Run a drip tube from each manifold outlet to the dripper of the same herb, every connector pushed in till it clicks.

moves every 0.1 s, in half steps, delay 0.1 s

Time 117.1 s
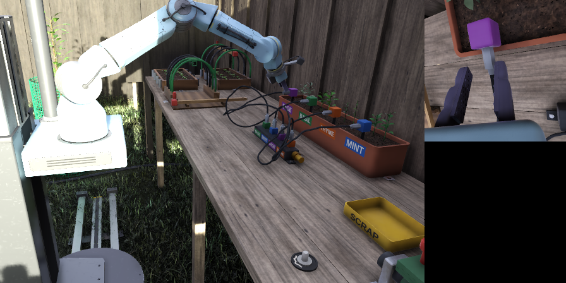C523 R579576574549579537530525408028e477506551

R443416468
R442418471498500500500
R438416474
R439418476
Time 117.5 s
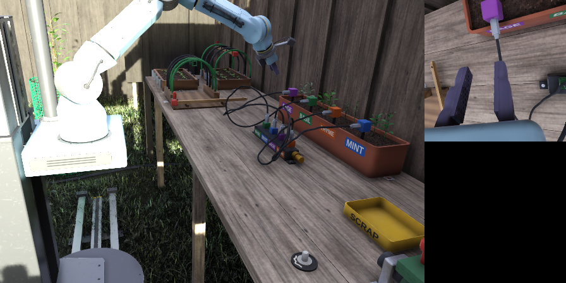C523 R566557568549579537531524408028e463489547

R450432479
R461446483
R474462488
R484474494
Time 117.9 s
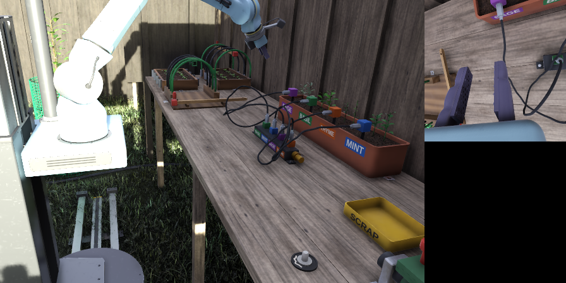C523 R558545564549579537530524408028e455481544

R493490498
R498498499
hold
R500500500
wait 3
R500500502
hold
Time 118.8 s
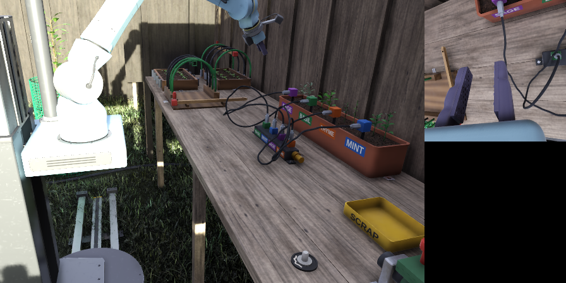C523 R556543564549579537530524408028e452479543

hold
hold
hold
hold
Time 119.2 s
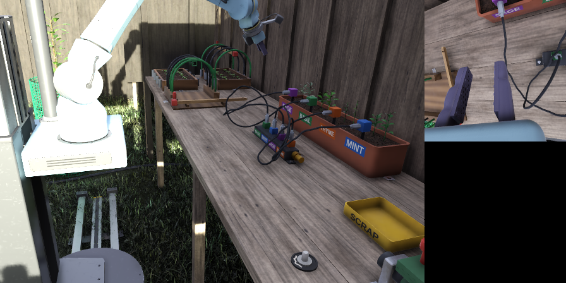C523 R556543564549579537530524408028e452479543

hold
hold
hold
hold
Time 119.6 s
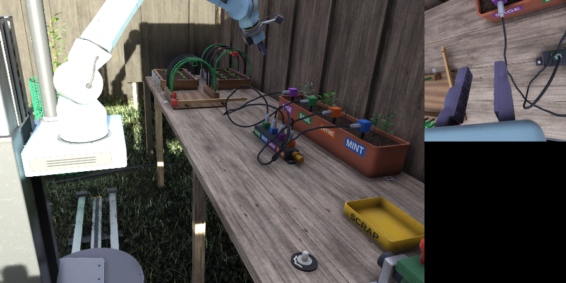C523 R556543564549579537530524408028e452479543

done
